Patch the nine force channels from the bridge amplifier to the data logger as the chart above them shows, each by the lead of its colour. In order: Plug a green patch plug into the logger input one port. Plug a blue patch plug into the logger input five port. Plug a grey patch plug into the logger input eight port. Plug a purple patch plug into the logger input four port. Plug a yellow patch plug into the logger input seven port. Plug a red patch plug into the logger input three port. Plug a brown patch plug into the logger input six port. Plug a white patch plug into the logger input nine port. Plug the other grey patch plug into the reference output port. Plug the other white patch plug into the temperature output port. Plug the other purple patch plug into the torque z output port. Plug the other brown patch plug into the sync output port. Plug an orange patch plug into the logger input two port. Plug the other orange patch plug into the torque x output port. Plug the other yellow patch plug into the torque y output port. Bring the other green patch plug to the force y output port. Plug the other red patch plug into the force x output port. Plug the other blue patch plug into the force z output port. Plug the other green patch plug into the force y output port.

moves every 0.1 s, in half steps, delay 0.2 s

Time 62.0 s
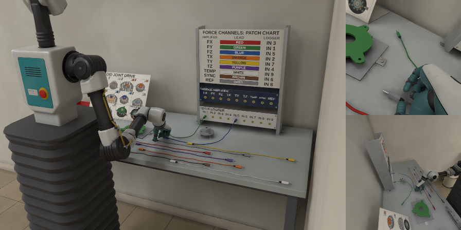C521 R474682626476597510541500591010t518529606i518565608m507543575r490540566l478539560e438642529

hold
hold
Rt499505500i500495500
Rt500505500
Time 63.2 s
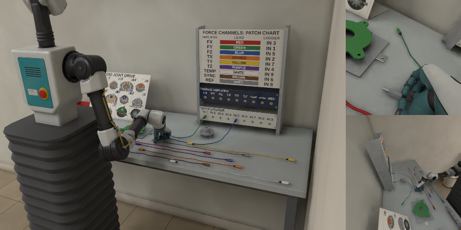C521 R474685626477597510542500591000t518535606i519555608m507543575r490540566l478539560e437642529

Rt501503498l501500497
Rt501505498i501495498m500500497r500500497l501500497
Rt500506498m500500497r500500497l500500497
Rm500500497r500500497
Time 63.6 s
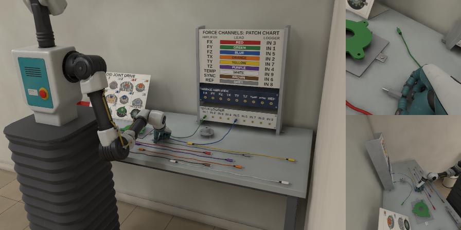C521 R474685626477597510542500591000t518535605i519554607m507543572r490540564l479539558e437642529

Rt501507497i501494497m500500497r500500497l501501498
Rt501508497m500500497r500500497l501501498
R498492504m500500497l500501498
R501478506i501493496m500500497r500501497l500500498
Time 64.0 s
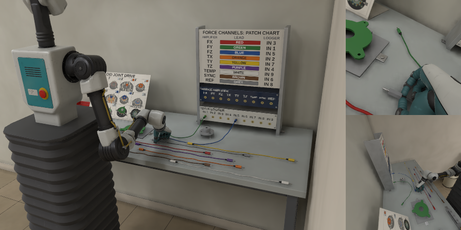C521 R474685626477597510542500591000t518536606i519554607m507544568r490540560l479540554e437642529

R509460515t501506497i501494497m500500497l500500498
R521444528t500503498i500496498m500501498l500501498
R534434543r499502499l500501499
R547428558m500501500r499501500l500501500
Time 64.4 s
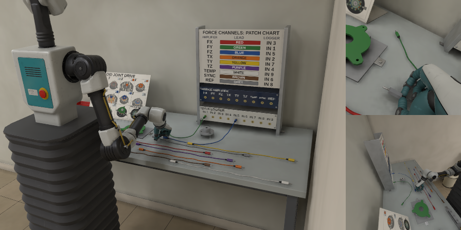C521 R475680628477597510542500591000t518537606i520553607m507544564r490541557l479540552e439642530

R560428567m500500501r500501501l500500501
R567430572
R573436572
R579440571500502500500
